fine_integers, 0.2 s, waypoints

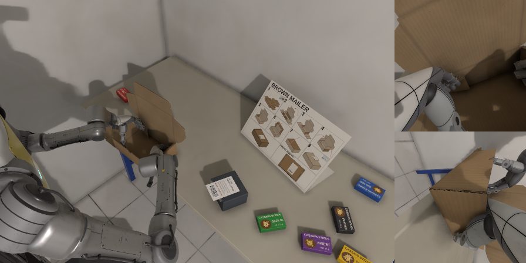R 587 39 878, 77 -7 -64, 0 99 -12, 9, tips 18 48 133, 24 74 134, 7 72 135, -11 72 132. L 517 237 906, 7 -20 -98, -95 -32 0, 104, tips 8 13 131, 24 -112 134, 6 -113 135, -11 -113 132. Base. Camera 192 -644 1890, 43 53 -73, 77 -64 -1
58706,3903,87807,-676,22660,-1340,933,1815,4759,13304,2403,7430,13429,677,7195,13494,-1083,7167,13163,51711,23704,90580,24390,-17558,2616,10370,844,1288,13142,2428,-11232,13404,616,-11266,13520,-1122,-11276,13159,0,0,0

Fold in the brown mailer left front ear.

58683,3856,87493,-635,22474,-1404,0,1838,5178,13167,2407,7437,13431,648,7015,13451,-1089,7115,13132,52073,23744,90527,24436,-17573,2563,10370,953,696,13325,2512,-11157,13489,610,-11291,13517,-1115,-11298,13154,6,45,-3
